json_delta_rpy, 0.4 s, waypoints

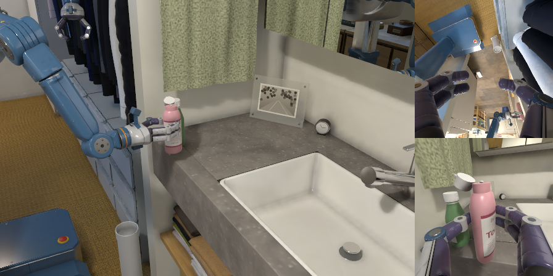R 554 -607 979, 99 17 -1, 17 -99 0, 35, tips 0 -27 145, 12 26 146, -12 26 146. L 435 118 1088, -14 -35 -93, 93 -37 0, 46, tips 0 32 130, 12 -31 131, -12 -31 131. Camera 134 -1638 1495, 42 79 -45, 88 -47 0

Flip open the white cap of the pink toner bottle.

{"right": {"position": {"x": 56.3, "y": -66.5, "z": 11.4}, "rotation": {"roll": 0.2, "pitch": -0.1, "yaw": -20.2}, "grip": 0.16, "thumb": {"thumb_x": 0.0, "thumb_y": 27.9, "thumb_z": -10.5}, "index": {"index_x": 0.0, "index_y": -24.2, "index_z": -9.5}, "middle": {"middle_x": 0.0, "middle_y": -23.2, "middle_z": -8.0}}, "left": {"position": {"x": 0.1, "y": 0.5, "z": -0.1}, "thumb": {"thumb_x": 0.0, "thumb_y": -0.2, "thumb_z": -0.1}, "index": {"index_x": 0.0, "index_y": -0.2, "index_z": -0.4}, "middle": {"middle_x": 0.0, "middle_y": -0.2, "middle_z": -0.4}}}
